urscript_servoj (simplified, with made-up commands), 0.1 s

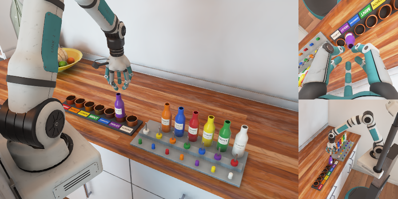R joints -30 25 108 0 47 11, 499 260 218, 0 1 -100, 94 33 1, 39, tips 0 -27 147, 26 -9 146, 16 22 146, -16 22 147, -26 -8 146. Torso joints 861. Base. Camera -40 -514 774, 56 60 -57, 73 -69 -1
servoj([-0.5306, 0.4342, 1.8870, 0.0062, 0.8118, 0.1928])
rq_move(193)
set_thumb([0.000, -0.027, 0.147])
set_index([0.026, -0.009, 0.146])
set_middle([0.016, 0.022, 0.146])
set_ring([-0.016, 0.022, 0.147])
set_little([-0.026, -0.008, 0.146])
set_torso([0.861])
set_base([0.000, 0.000, 0.0000])

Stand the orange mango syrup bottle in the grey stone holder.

servoj([-0.4553, 0.4197, 1.8784, 0.0062, 0.8391, 0.1174])
set_base([0.000, 0.000, 0.0001])
